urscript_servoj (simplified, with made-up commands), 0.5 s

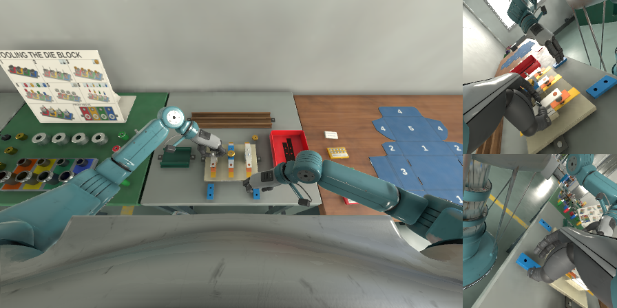R joints 23 47 -61 122 54 -55 -28, 268 -98 37, 0 0 -100, 8 100 0, 33, tips 15 23 125, 24 70 126, 7 71 126. L joints 33 24 -42 89 73 -77 -54, 396 70 59, -12 -7 -99, 2 100 -7, 6, tips 18 -32 106, 18 -62 109, 6 -44 65. Torso joints 372. Base. Head 0 62. Camera 112 0 609, 47 0 -88, 0 -100 0
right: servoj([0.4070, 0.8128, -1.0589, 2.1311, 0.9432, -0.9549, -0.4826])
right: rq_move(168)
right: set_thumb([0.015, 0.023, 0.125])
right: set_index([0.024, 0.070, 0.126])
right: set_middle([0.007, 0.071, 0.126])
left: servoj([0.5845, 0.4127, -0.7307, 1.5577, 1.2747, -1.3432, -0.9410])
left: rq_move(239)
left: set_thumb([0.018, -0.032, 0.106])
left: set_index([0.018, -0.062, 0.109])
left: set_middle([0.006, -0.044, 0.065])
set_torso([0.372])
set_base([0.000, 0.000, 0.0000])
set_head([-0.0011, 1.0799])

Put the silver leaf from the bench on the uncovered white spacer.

right: servoj([0.3791, 0.7964, -1.0746, 2.0677, 0.9233, -0.9018, -0.5133])
right: rq_move(204)
right: set_thumb([0.015, 0.030, 0.125])
right: set_index([0.024, 0.064, 0.126])
right: set_middle([0.007, 0.065, 0.126])
left: servoj([0.5637, 0.4226, -0.7275, 1.5805, 1.2572, -1.3106, -0.9567])
left: rq_move(231)
left: set_thumb([0.019, -0.029, 0.106])
left: set_index([0.018, -0.065, 0.108])
left: set_middle([0.006, -0.043, 0.065])
set_base([0.000, 0.000, 0.0001])
